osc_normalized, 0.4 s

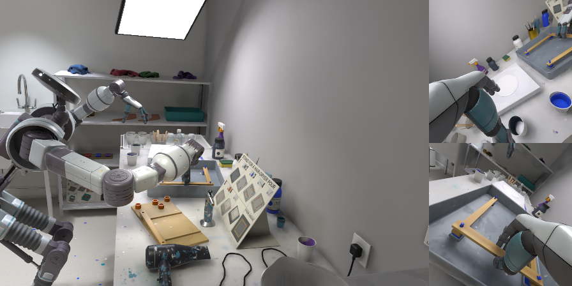R 797 -158 859, 4 2 -100, 11 99 2, 22, tips 22 36 153, 31 79 154, 5 78 155. L 564 463 1046, 0 1 -100, -99 17 0, 119, tips 21 14 152, 30 -130 154, 6 -130 154. Base. Camera 422 -1787 1560, 29 92 -27, 96 -28 8

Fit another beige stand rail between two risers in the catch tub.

[0.000, 0.000, 0.000, 0.000, 0.000, 0.000, 0.44, -0.001, -0.034, 0.005, -0.005, 0.049, 0.001, 0.000, 0.032, -0.002, 0.000, 0.000, 0.000, 0.000, 0.000, 0.000, -1.00, 0.000, 0.000, 0.000, 0.000, 0.000, 0.000, 0.000, 0.000, 0.000, 0.000, 0.000, 0.000]
